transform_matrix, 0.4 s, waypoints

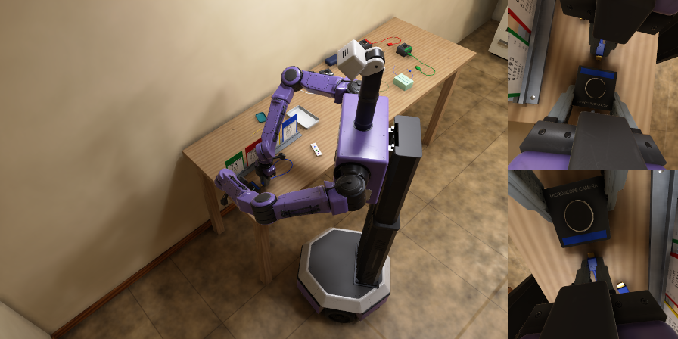R 435 -53 23, 5 6 -100, 77 -64 0, 15. L 499 25 32, -31 -38 -87, -77 64 0, 65. Base. Camera 149 1069 1523, 18 -61 -77, -98 -20 -7
right matrix: 0.638 0.769 0.046 0.435 0.767 -0.640 0.055 -0.053 0.072 0.000 -0.997 0.023; gripper: 0.015
left matrix: -0.555 -0.771 -0.312 0.499 -0.671 0.636 -0.380 0.025 0.492 -0.002 -0.871 0.032; gripper: 0.065
base: 0.000 0.000 0.000

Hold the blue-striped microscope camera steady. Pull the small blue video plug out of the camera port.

right matrix: 0.638 0.768 0.053 0.435 0.766 -0.640 0.067 -0.053 0.085 -0.002 -0.996 0.083; gripper: 0.000
left matrix: -0.556 -0.767 -0.320 0.499 -0.665 0.642 -0.383 0.025 0.499 0.000 -0.866 0.030; gripper: 0.094
base: 0.000 0.000 0.001
